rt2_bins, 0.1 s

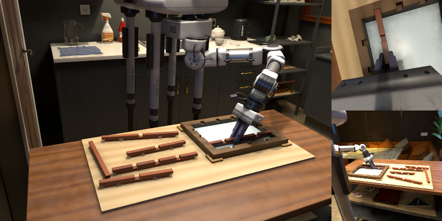R 686 -163 35, -8 -43 -90, -98 21 -1, 13. Base. Camera 1288 -921 544, -74 53 -40, 57 82 3

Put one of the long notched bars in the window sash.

0 128 128 129 128 129 128 190 128 128 128
